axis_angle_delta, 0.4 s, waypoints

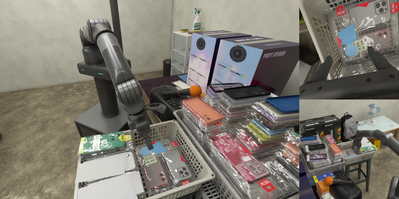R 477 680 267, -15 16 -98, 71 70 1, 93. Camera 840 898 715, -74 -40 -53, -46 89 -3

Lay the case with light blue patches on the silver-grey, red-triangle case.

position: 0.6 -0.6 -5.7; rotation: 0.99 -0.05 0.11 0.1
